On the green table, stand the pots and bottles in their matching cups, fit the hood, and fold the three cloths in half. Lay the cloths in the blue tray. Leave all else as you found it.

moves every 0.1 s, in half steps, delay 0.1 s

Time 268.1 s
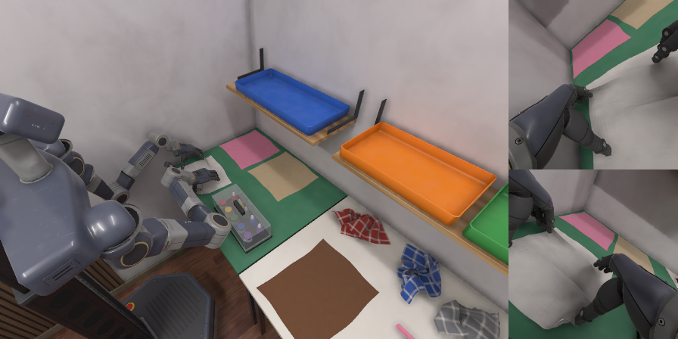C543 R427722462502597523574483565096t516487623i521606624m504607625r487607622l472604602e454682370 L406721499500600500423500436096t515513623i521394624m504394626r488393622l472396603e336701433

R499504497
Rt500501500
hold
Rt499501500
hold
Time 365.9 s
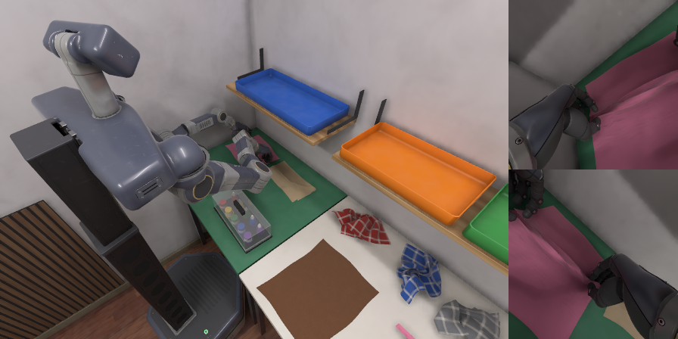C543 R495724501500600499577501564000t517546618i520559623m504561622r488564622l472566610e491658407 L471724546501600501417501444016t517459619i520441622m504415625r487427622l472424610e391670479

R492500494t500498502i500496500r500496500l500496500 L489506490t501491497i500510498m500510499r500506500l500505500
R496500496t499496502i500497500m500499501r500496500l500496500 L492504494i499511497m500507499r500505500l500505500
Rt499494503i500498501r500496500 Lt501490496i499512496m500505499r500505500l500505500
Rt499494503i500500501m500500501l501497500 L496506498t501492497i499512496m500504500r500504500l500505500
Rt500495502r500498500 Lt500497500i500509498m500502501r500503500
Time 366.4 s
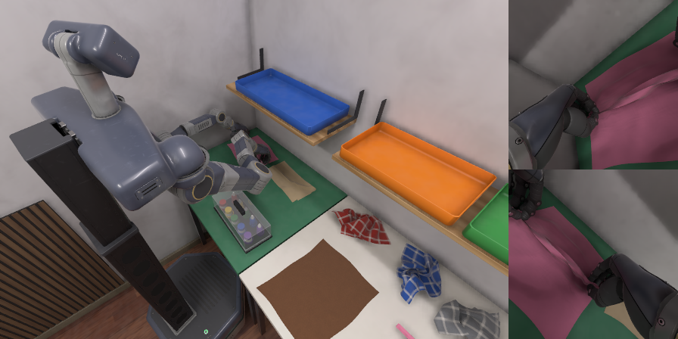C543 R494724500500600500577500564001t516542621i521558624m504559624r487558622l472559610e491659406 L470724544501600501417501444003t517453618i520442624m504428623r487434622l472432610e390671479

Rt500497501m500499500r500498500l500497500 Lt500501502i500507499m500500501r500502500l500503500
Rt500498501r500498500 Lt499504502i500505499r500502500
Rt500498501 Lt499505502i500502500r500503500l500503500
Rt500498501m500500501 Lt500505502i500501500m500499501
Rt500499500i501500500r500499500 Lt500505502i500499500
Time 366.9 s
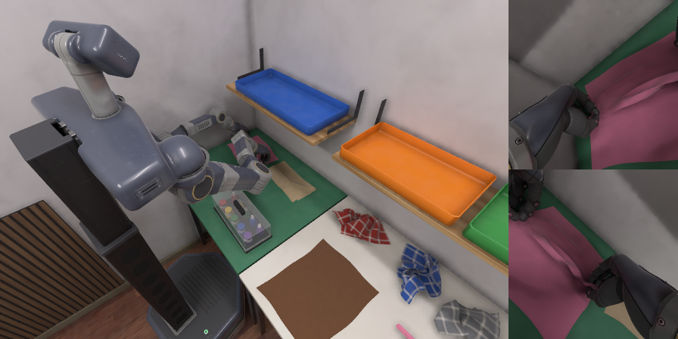C543 R494724500500600500577501564006t515537624i521558625m504558624r488554622l472556610e491659406 L470724544501600500417501444005t515457621i521446624m504429624r487438622l472437610e390671479

R499500497t500505498i500497499m500498499 L496508498t500510503i501492502m500495501r500494501l500494501
Rt501512496i500493498m500496499 L498508499t499522503i501478503m500489501r500482501l499483501
Rt501515495i499492498 L500508500t500529501i500470502m500485501r500478500l500480500
Rt501511496m500497499 L500508500t500528500i500472501m500487500r500485499l500482499
Rt501511496i500493498m501497499r500499500l500498500 L500510500t500523499i500471499m500491500r500490499l501490498
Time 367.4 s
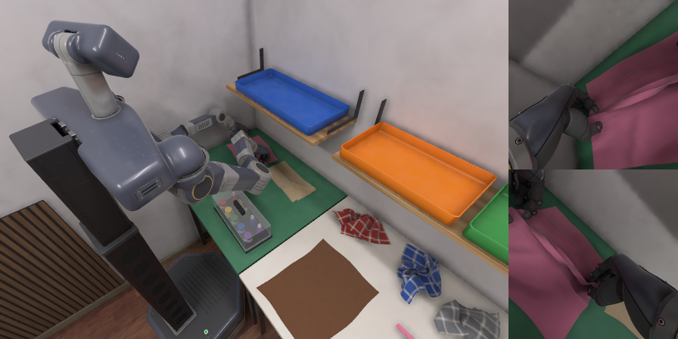C543 R494724500500600499577501564000t516542622i521556624m504556624r488554622l472556610e491659406 L470724545501600501417501444034t515476624i521435625m504419625r487423623l471422611e390671479

Ri500492498m501496499r500498500 L502510501t500518499i500473499l501495499
Rt501512495i500492497 Lt500511499i500473498m500496500
Ri499491497l501499500 L503510504t500499500i500478498m500499500l500497499
Rm500496499r500499500 Lt500494501i500481498
L502508501t500495501i500494500m500499501r500502500l500501500
